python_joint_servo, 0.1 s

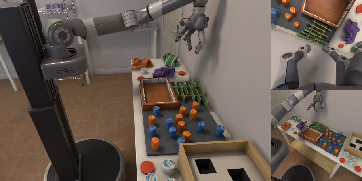R joints -22 92 -117 67 41 152 160, 730 -102 1127, 0 1 -100, -9 100 1, 37, tips 0 -31 176, 30 125 157, 0 29 178, -30 125 157. Torso joints 863. Camera 198 -930 1453, 20 82 -53, 97 -26 -4
arm.servo_j([-0.376, 1.608, -2.047, 1.166, 0.712, 2.646, 2.788])
arm.gripper.move(0.037)
arm.move_thumb(0.000, -0.031, 0.176)
arm.move_index(0.030, 0.125, 0.157)
arm.move_middle(0.000, 0.029, 0.178)
arm.move_ring(-0.030, 0.125, 0.157)
torso.move(0.863)

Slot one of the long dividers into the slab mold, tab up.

arm.servo_j([-0.447, 1.568, -1.946, 1.247, 0.723, 2.489, 2.472])
arm.move_index(0.030, 0.125, 0.156)
arm.move_ring(-0.030, 0.125, 0.156)
